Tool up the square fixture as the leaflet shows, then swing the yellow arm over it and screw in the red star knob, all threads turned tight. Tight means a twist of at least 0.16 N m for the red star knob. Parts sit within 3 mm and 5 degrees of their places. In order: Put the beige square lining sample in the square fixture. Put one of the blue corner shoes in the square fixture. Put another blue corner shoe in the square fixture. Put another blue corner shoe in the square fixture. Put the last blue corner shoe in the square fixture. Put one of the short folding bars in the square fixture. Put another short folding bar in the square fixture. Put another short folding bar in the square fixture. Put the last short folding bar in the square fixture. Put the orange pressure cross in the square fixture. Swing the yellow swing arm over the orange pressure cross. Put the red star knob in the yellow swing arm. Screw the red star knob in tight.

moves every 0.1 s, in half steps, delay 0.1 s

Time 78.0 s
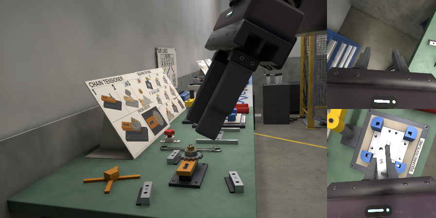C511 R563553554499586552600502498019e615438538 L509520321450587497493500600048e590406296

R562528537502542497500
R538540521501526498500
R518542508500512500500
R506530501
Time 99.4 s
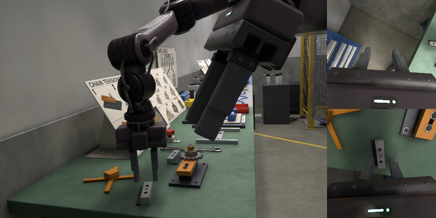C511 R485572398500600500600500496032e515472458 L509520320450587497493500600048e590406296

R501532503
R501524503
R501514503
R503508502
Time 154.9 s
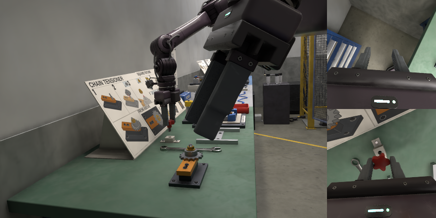C511 R504557505498600501549500587037e559458540 L508520321451587497493500600048e590406296

R559444562510458510500
R567460574518450517500
R568470579528448520500
R567472581537448520500
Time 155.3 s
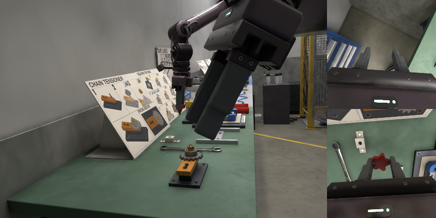C511 R518549522483597514515488598037e583447546 L509520321450587497493500600048e590406296

R570472580542450512500e609454489
R570470580542452503500
R575474576523450483500
R581478572502450464500
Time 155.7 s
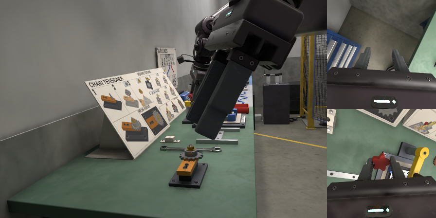C511 R532543537477593529481466592037e606436541 L509520321450587497493500600048e590406296

R582478571487450458500
R581478568477448462500e531472481
R580476567474448472500e526476482
R577478563475448479500e514478487
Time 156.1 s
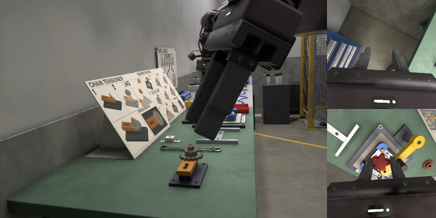C511 R549538553495599510440490580037e614428536 L508520321450587497493500600048e590406296

R569498557482454488500
R555520549491462495500
R534534530498476499500
R516540513501490498500
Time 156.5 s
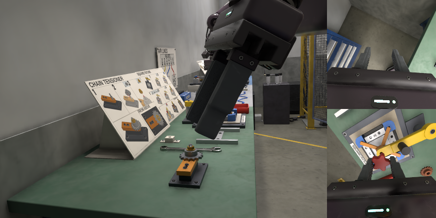C511 R561542563500600500420500560037e613426536 L509520321450587497493500600048e590406296

R505534503501496498500
R503520499
R503508499
hold
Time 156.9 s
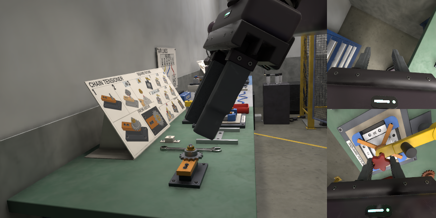C511 R562547564501600500419501559037e611428538 L508520321451587497493500600048e590406296

hold
hold
R501502498
R500506500501500503500
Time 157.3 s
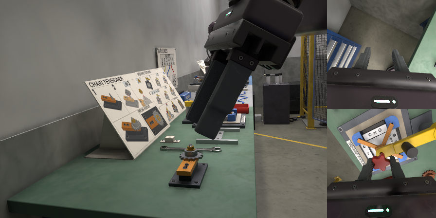C511 R562548564501600500419500559037e611428538 L509520321450587497493500600048e590406296

R502510501
R502512501
R503514499
R501514498
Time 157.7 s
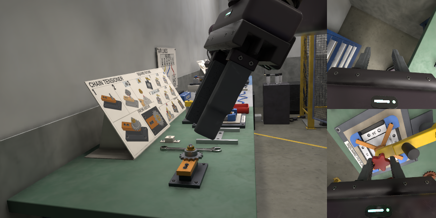C511 R562551564500600500419499559037e610429539 L509520321450587497493500600048e590406296

R501512498
R503510499
R503506499
hold
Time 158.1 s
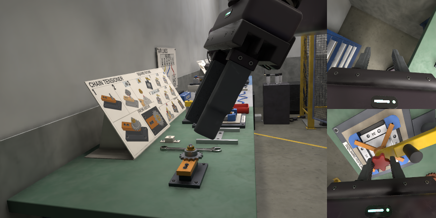C511 R562553564500600500419500559037e608430539 L509520321450587497493500600048e590406296

hold
hold
R501502498500530500500e509512500
R501502498500564500500
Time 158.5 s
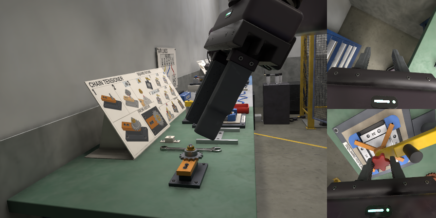C511 R562553564500600500425500566037e609431539 L509520321450587497493500600048e590406296

R503502499499588502500
R503502499499602502500e520522497
R504502497500608500500
R504502497500612500500e520528497
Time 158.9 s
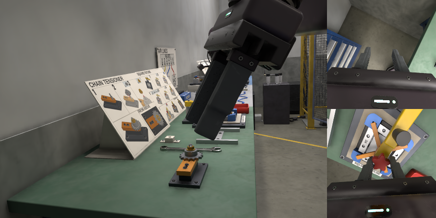C511 R562553565500600500499500600037e613435539 L509520321450587497493500600048e589406296

R504502497499612502500
R502502497499612502500
R502502497500612500500e516524495
R502502497499612502500
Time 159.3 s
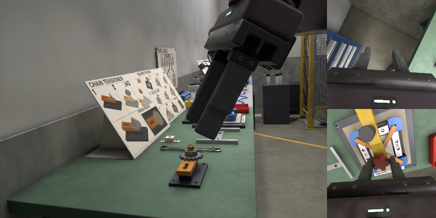C511 R562553564500600500567500574037e617440538 L509520321450587497493500600048e590406296

R502502497499610502500e516530495
R502502497499610502500
R502502497499612502500e516532493
R500502496499610502500
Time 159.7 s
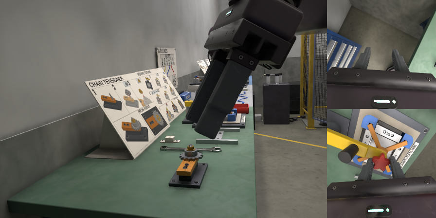C511 R562553564500600500600500498037e620446537 L509520321450587497493500600048e589406296

R500502496499610502500e513532493
R499502497499610502500
R499502497499610502500e511530492
R499502497499610502500
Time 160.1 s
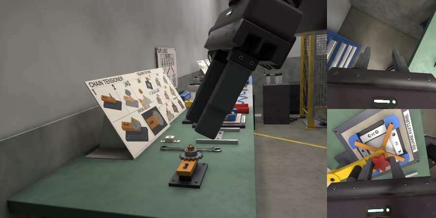C511 R562553564500600500565500424037e622452535 L509520321450587497493500600048e589406296

R499502497499610502500
R499502497499610502500e504508497
R498502499499610502500e496496503
R498502499500610500500
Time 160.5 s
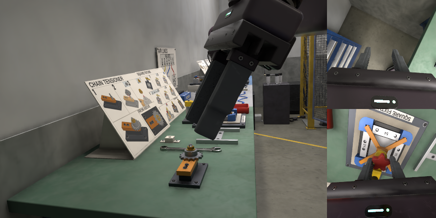C511 R562553564500600500476500403037e623454535 L509520321450587497493500600048e590406296

R500502500502610501500e500500500
R500502500501612503500
R500502500500610500500e500502500
R500502500500608500500e496498503
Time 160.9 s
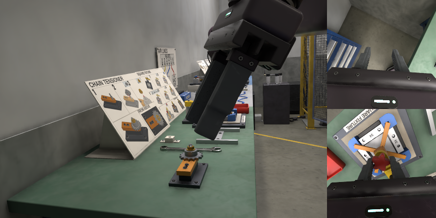C511 R562553564500600500417500444037e623455535 L509520321450587497493500600048e590406296

R500502500502594501500
R500502500500574500500
R501502498500542500500
R501502498502514501500
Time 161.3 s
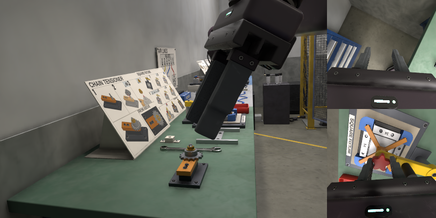C511 R562553564500600500400500496037e623456535 L509520321450587497493500600048e590406296

hold
hold
R501502498500500500515
hold
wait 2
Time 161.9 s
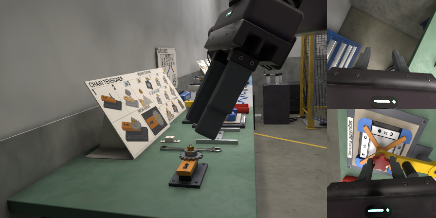C511 R562553564500600500400500498038e623456535 L509520321450587497493500600048e590406296

hold
hold
R504498497500484500500
R504498497500456500500e499490502
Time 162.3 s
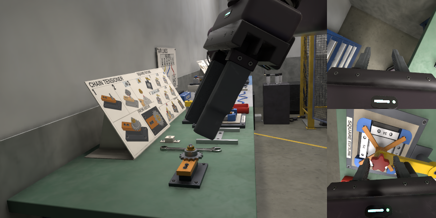C511 R561554564500600500400500492052e623456535 L509520321450587497493500600048e590406296

R503498499502428501500
R501498498502408501500e495478504
R502498497500398500500
R501498498500394500500e489474508
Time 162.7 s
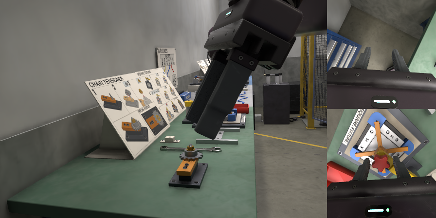C511 R561553564500600501419500441052e622451536 L509520321450587497493500600048e590406296

R503498499500394500500
R504498497500394500500e493474505
R504498497500394500500
R504498497500396500500e488474505
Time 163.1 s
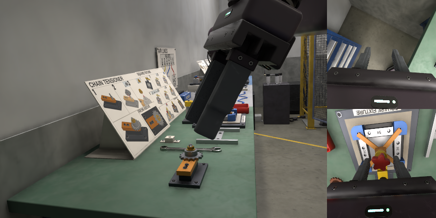C511 R562553564500600500499500400052e619445537 L509520321450587497493500600048e589406296

R503498499502394501500
R503498499502394501500e489478503
R504498500500396500500
R504498500500394500500e486478504
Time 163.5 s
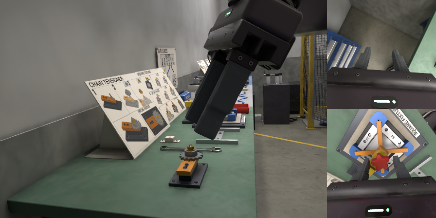C511 R562553564499600500564501423052e616440538 L509520321450587497493500600048e589406296

R503498499502394501500
R503498499502394501500
R503498499500394500500e485480503
R502498501500394500500
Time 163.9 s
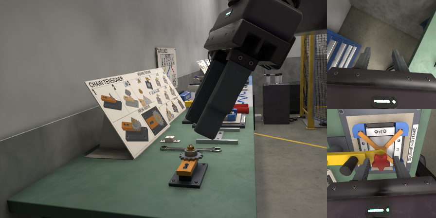C511 R562553564500600500600500495052e613435539 L509520321450587497493500600048e589406296

R502498501500394500500
R503498499502394501500e483484502
R503498499502396501500
R500498500502396501500
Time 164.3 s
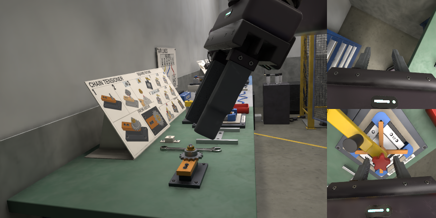C511 R562553564499600500565500576052e609430539 L509520321450587497493500600048e590406296

R501498498500394500500e478482502
R501498498500394500500
R500498500500404500500
R502498501500418500500e486490501
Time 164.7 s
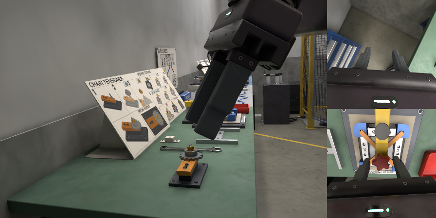C511 R562553564500600500500500600052e604426539 L509520321450587497493500600048e590406296

R501498498500444500478
R504498497500476500500
hold
hold
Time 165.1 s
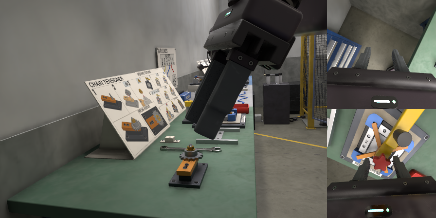C511 R562553564500600500467500594052e603425539 L509520321450587497493500600048e590406296

hold
hold
hold
hold
R502500497500516500500
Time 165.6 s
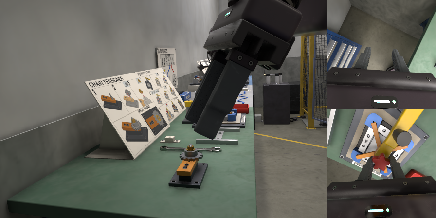C511 R562553565500600500467500594037e603425539 L509520321450587497493500600048e590406296

R502500497500546500490
R504500497500574500500e516514500
R504500497500596500500
R504500497500608500500
